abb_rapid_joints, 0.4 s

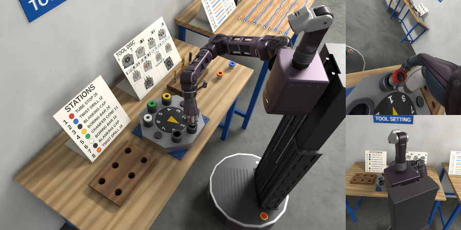R joints 62 38 -80 103 93 -60 -44, 412 -16 934, -1 0 -100, -18 98 0, 34, tips 13 15 105, 20 61 105, 6 61 105, -9 35 47, -18 35 43. Torso joints 736. Base. Camera 458 791 1997, 4 -61 -79, -100 -7 1
MoveAbsJ [62.5,38.1,-79.7,103.4,92.5,-59.6,-43.8], vmax, fine, tool0;
g_MoveTo 34.1;
Set_thumb [12.9,14.5,104.5];
Set_index [20.2,61.5,105.4];
Set_middle [5.6,61.1,105.4];
Set_ring [-8.7,34.9,47.4];
Set_little [-18.2,34.7,43.0];
Set_torso [736.2];
Set_base [0.0,0.0,0.0];

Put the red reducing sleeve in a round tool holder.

MoveAbsJ [61.9,37.6,-80.2,103.0,91.1,-58.9,-43.8], vmax, fine, tool0;
g_MoveTo 19.2;
Set_thumb [15.1,42.3,96.5];
Set_index [18.4,48.2,102.3];
Set_middle [5.2,47.2,100.6];
Set_ring [-8.4,34.7,47.7];
Set_little [-17.7,34.2,43.4];
Set_base [0.2,0.0,0.0];
